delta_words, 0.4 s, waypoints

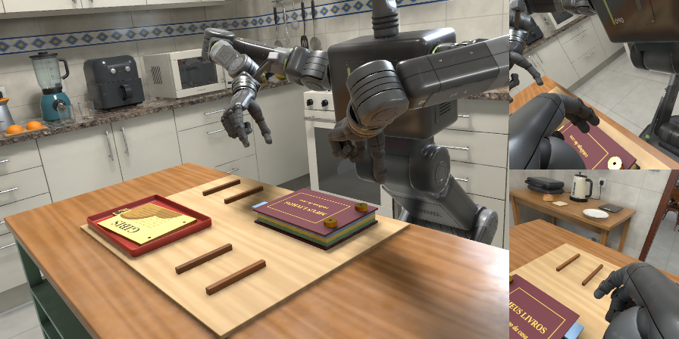R -21 225 984, 31 85 -42, -58 -18 -79, 47, tips 15 5 124, 15 89 126, 6 44 74, -10 40 66, -22 39 59. L 181 248 779, 17 94 30, 27 25 -93, 70, tips 15 -4 125, 24 -90 126, 6 -89 126, -10 -40 66, -22 -39 59. Base. Camera 395, -3 29 96, 99 12 0

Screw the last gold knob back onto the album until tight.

R left 1 tipright 1 close 1t500500500i500500499m500500500r500500500l500500500 L right 7 up 17 near 20 tipaway 7 ccw 42 tipright 1 close 1t500499500i500500500m500500500r500500500l500500500 B500500500
